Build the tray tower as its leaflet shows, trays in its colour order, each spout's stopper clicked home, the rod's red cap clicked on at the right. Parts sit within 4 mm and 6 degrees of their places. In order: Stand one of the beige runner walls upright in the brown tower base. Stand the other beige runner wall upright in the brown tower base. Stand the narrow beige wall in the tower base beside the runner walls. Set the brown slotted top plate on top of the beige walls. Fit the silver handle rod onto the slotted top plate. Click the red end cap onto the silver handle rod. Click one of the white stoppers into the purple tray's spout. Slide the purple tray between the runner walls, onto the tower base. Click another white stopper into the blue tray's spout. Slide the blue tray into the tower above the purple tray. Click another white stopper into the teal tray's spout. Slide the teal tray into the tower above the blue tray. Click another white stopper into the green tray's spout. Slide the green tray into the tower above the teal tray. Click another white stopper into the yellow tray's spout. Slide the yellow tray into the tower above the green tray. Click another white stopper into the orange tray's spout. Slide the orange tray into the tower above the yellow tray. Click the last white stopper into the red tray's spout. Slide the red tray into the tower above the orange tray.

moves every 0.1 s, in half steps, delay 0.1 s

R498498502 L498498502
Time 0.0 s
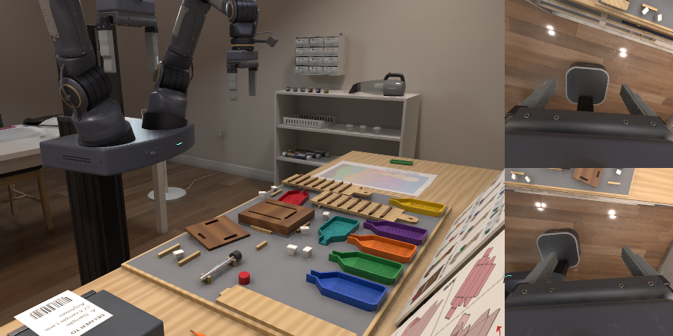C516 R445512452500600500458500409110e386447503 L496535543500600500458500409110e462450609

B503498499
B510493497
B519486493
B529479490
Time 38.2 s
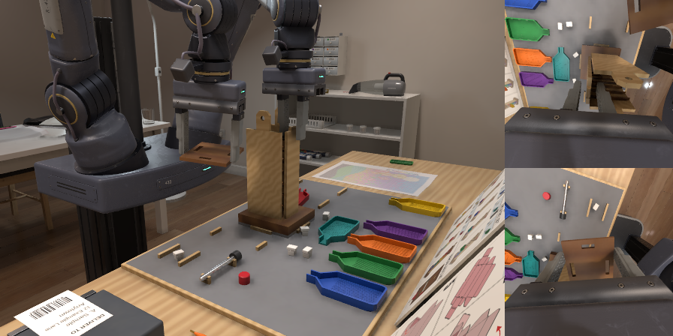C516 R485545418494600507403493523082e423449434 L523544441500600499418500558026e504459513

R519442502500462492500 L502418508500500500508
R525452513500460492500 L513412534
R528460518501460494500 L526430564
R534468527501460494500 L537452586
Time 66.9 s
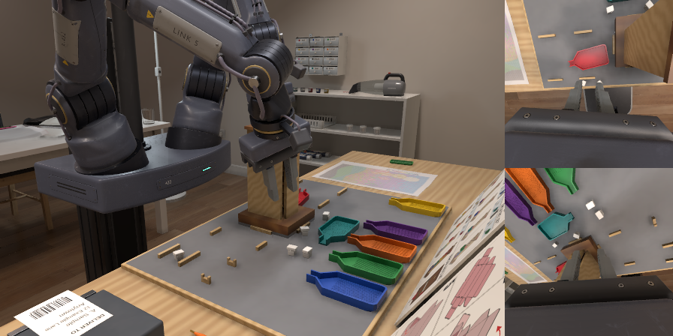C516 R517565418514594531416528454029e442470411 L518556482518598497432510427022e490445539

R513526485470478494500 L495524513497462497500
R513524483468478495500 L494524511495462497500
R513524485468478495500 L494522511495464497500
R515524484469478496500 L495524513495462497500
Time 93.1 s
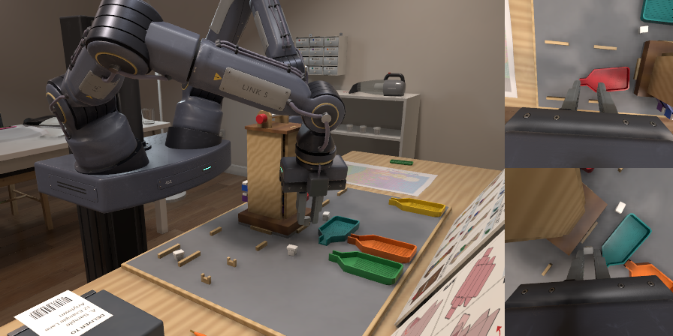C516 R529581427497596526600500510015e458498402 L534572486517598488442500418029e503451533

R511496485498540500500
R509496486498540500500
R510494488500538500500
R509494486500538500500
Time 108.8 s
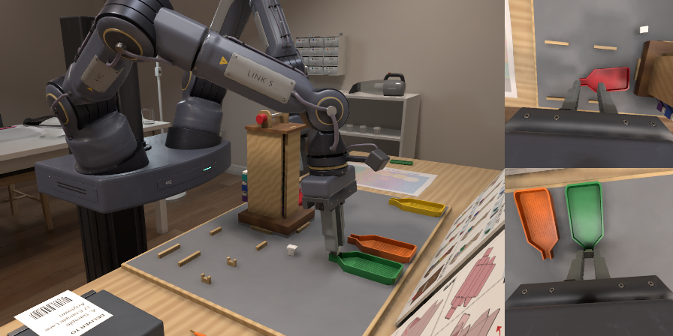C516 R539584405511599492442500419015e461492407 L534572486517598488442500418029e503451533

R498526500
R498534500
R498536500
R498532500
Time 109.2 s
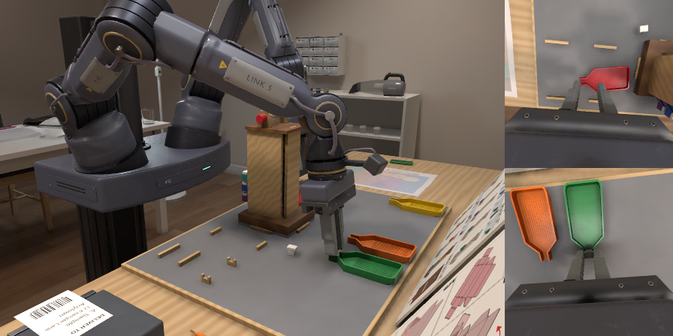C516 R539586405512599492442500419016e461494406 L533572486517598488442500418029e503451533

R496514501
R496494501
R496476501
R498460502
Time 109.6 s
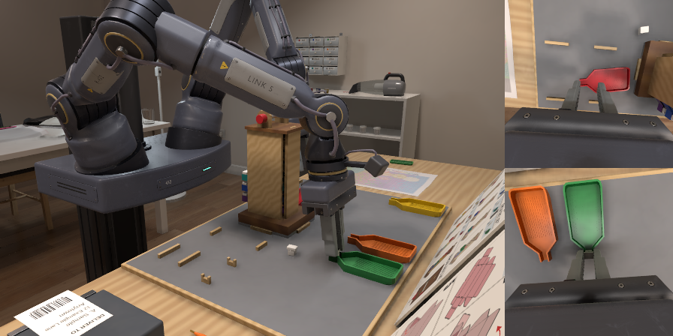C516 R539586405511599492442500419015e461493407 L534573486517598488442500418029e503451533

R498466502
hold
hold
hold
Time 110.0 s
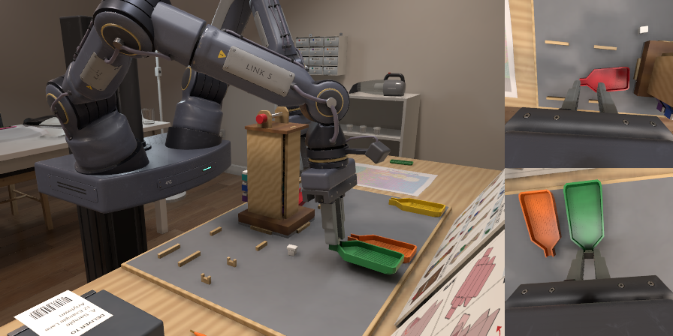C516 R539581405511599492442500419015e460491407 L534572486517598488442500418029e503451533

hold
R459480511500502500500
R420462517502504502500e438446489
R398452520502506502500e420436490
R402454521503506503500e424442498
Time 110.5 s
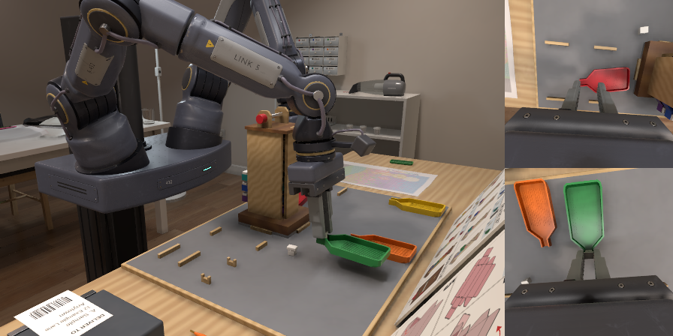C516 R531577407511599492441500420015e454484406 L534572486517598488442500418029e503451533

R402454521503504505500
R401454523505504505500
R403456527503504503500
R405454535502504502500
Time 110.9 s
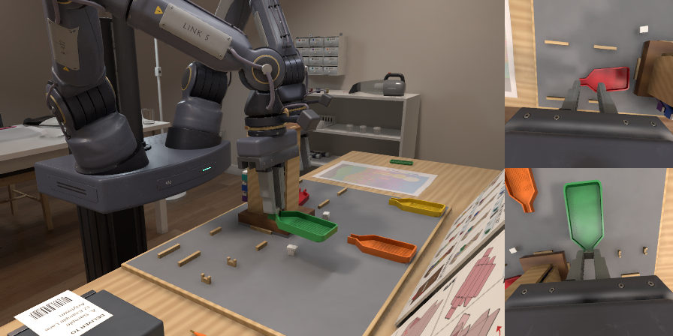C516 R510568411509599494438501422015e437471407 L534572486517598488442500418029e503451533

R412456547
R418462558500498502500e433454539
R425466571498496500500
R431468580498494500500
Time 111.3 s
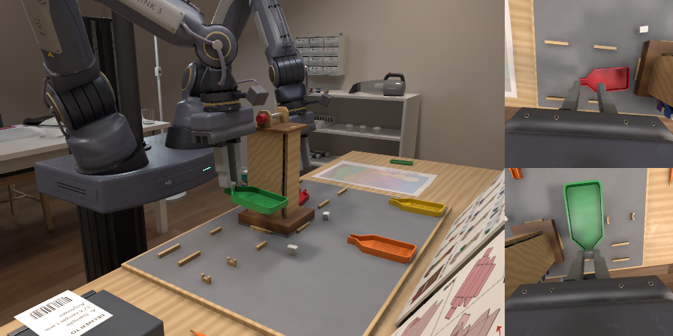C516 R492559420508600495437501422015e421460415 L534572486517598488442500418029e503451533

R436470585498494500500
R443472588498494498500
R447474589498494498500
R448478593498492498500
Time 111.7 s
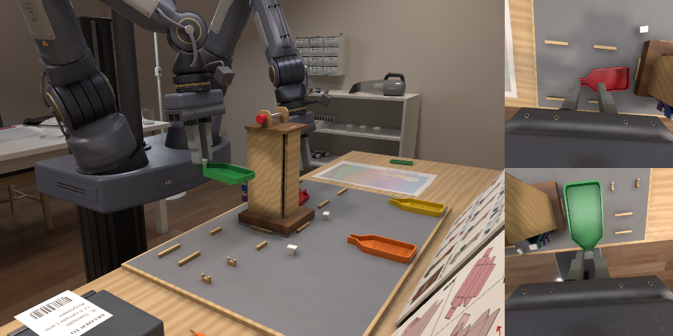C516 R478553437509599493440500420015e410451427 L534572486517598488442500418029e503451533

R464488598498494498500
R483502604500496498500
R515520597
R542536583502502500500e637528452
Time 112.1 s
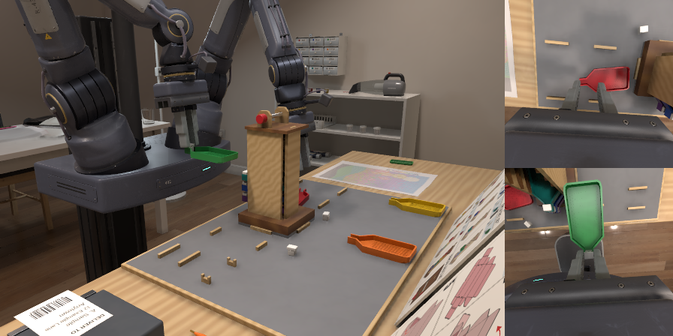C516 R471551457511599491443499418015e407448434 L534572486517598488442500418029e503451533

R554542562e640534466
R550538541502502498500e608528487
R529520520
hold
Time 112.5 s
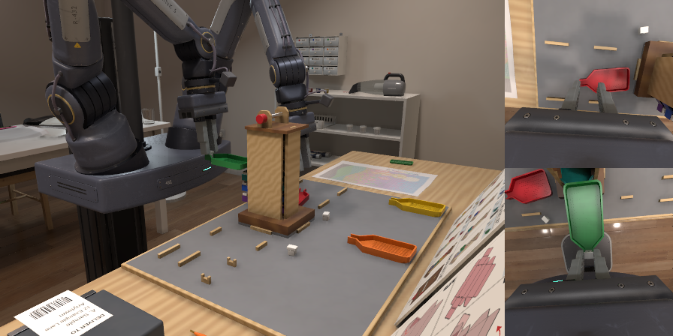C516 R480559470511599492442499418015e433454427 L534572486517598488442500418029e503451533

hold
hold
hold
R509498494
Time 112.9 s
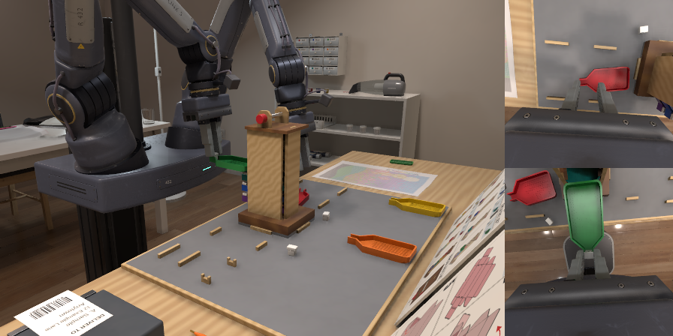C516 R482559471512599492442500418015e435454427 L534572486517598488442500418029e503451533

R519498486
R530498479502502502500
R535500474
R542500468500500500500
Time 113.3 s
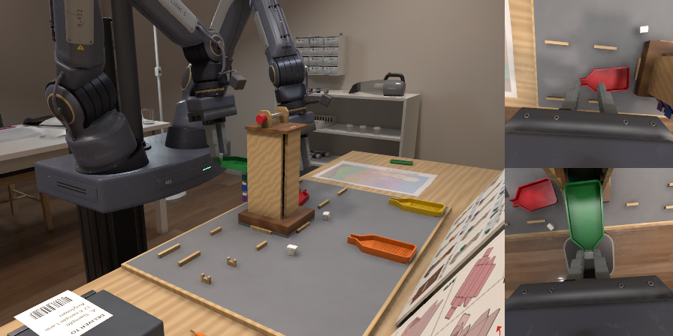C516 R486559468511599493442500419015e436456426 L534572486517598488442500418029e503451533

R546500468
R544500468
R539500471
R530500477e513516485
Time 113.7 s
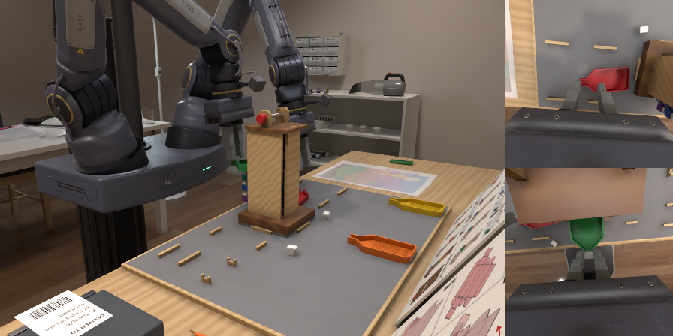C516 R495560461511599493442500419015e439458423 L534572486517598488442500418029e503451533

R519500486
R509500494
hold
hold
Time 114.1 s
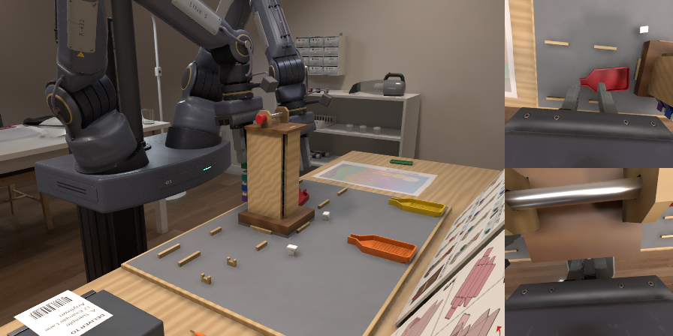C516 R500560457511599493442500419015e441461421 L534572486517598488442500418029e503451533

hold
R498500502500500500510
hold
hold
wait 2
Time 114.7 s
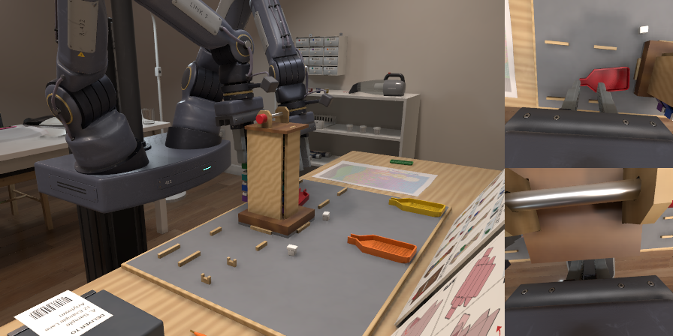C516 R500560458511599492442500419022e441461421 L534572486517598488442500418029e503451533

R498498500
R495486503 L492500500502510502500
R489468506 L477504499505524503500
R488440511502504500503 L469506496505532503500
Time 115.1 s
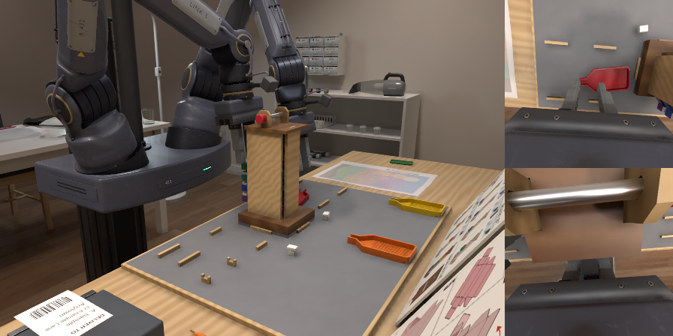C516 R500559458511599493442500419025e440460421 L533572486516598488440500420029e504451533

R488410511505512503500 L464508495507536503500
R491390508507520505500 L464508495507538505500
R496386499509524504500e452480512 L465508497507536505500
R502398481508528507500e464488506 L465506497507536505500
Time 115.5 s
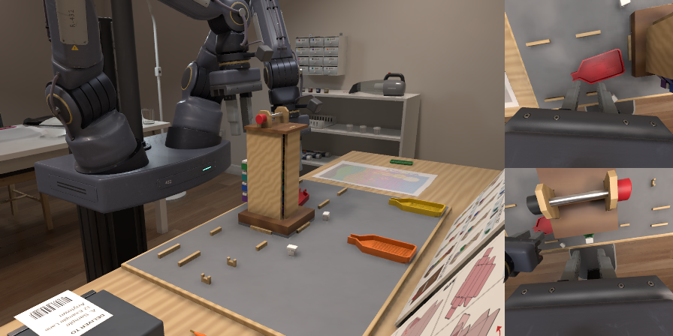C516 R498542459509599495436502424028e430455425 L527574485511599490422502437029e506452533

R507428456504532509500e485498499 L464506495507536503500
R516456431502538510500 L464508495507538505500
R523484415500538510500 L465508497507536505500
R525500409498538511500 L467506497509536504500
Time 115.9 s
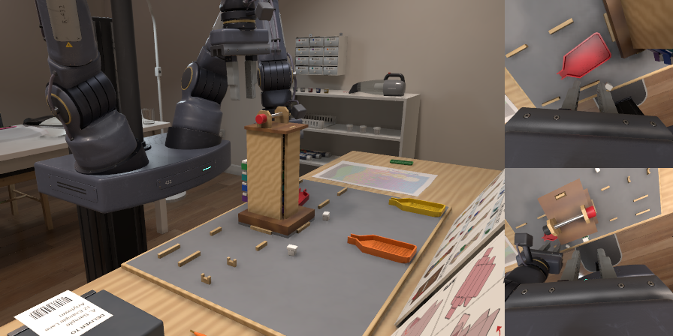C516 R500525451503600497420501440028e426453425 L519576484505600493408502461029e508454532

R525508405497540513500 L465506497509536502500
R525512405496538511500 L467508497507536503500
R525514407496538511500 L465508497507536505500
R525520415496538509500 L473504500505528503500
